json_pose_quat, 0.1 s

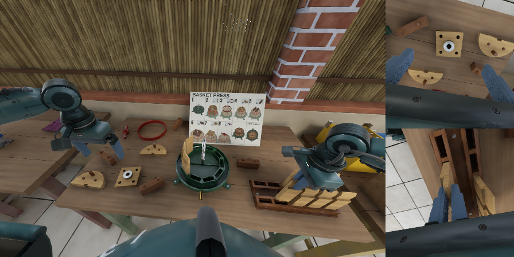R 351 -314 161, 1 1 -100, 100 -4 1, 7. L 358 329 236, 0 0 -100, 0 100 0, 110. Base. Camera 114 8 574, 76 7 -64, 9 -100 0
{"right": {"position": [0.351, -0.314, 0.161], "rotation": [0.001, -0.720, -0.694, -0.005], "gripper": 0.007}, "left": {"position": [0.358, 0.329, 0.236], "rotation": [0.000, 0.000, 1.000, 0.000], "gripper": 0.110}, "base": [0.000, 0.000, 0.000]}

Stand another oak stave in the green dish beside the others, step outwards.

{"right": {"position": [0.365, -0.288, 0.198], "rotation": [0.001, -0.786, -0.618, -0.005], "gripper": 0.000}, "left": {"position": [0.359, 0.329, 0.236]}}
